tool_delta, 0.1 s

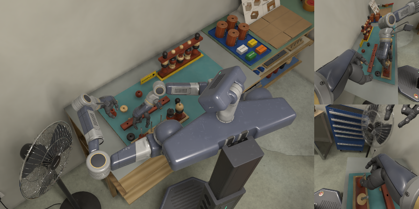R -73 1441 861, 7 91 -40, -97 -3 -23, 24, tips 15 19 124, 16 74 125, 7 43 74, -10 41 66, -22 39 59. L -202 1293 856, 35 93 -13, -28 -3 -96, 21, tips 15 -21 125, 15 -71 126, 6 -44 74, -10 -40 66, -22 -39 60. Base. Camera 1650, 1 82 57, 100 -1 0

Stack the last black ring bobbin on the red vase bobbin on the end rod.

R515488451498500505500t500500500i500500500m500500500r500500500l500500500 L494489535505497482493t500495500i500507500m500500500r500500500l500500500 B500500500
